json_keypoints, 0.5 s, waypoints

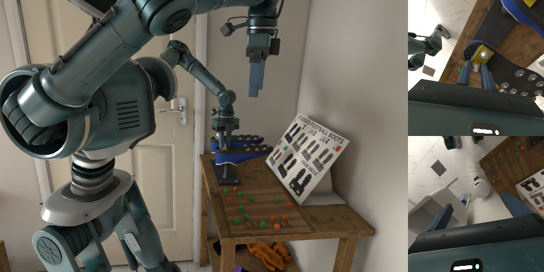R 413 52 487, 0 0 -100, 0 100 0, 110. L 257 479 170, 0 0 -100, 74 67 0, 22. Base. Camera 475 -613 583, -26 91 -32, 96 28 2
{"right": {"points": [413.1, 52.3, 607.2, 413.1, -12.8, 487.2, 413.1, 117.2, 487.2]}, "left": {"points": [257.2, 479.0, 289.7, 273.0, 492.8, 169.6, 241.8, 464.5, 169.7]}, "base": [0.0, 0.0, 0.000]}

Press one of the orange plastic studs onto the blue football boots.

{"right": {"points": [413.1, 52.5, 607.0, 413.1, -12.5, 487.0, 413.1, 117.5, 487.0]}, "left": {"points": [274.5, 458.8, 325.1, 291.8, 475.6, 205.1, 257.4, 441.8, 205.1]}, "base": [0.2, -0.1, -0.001]}
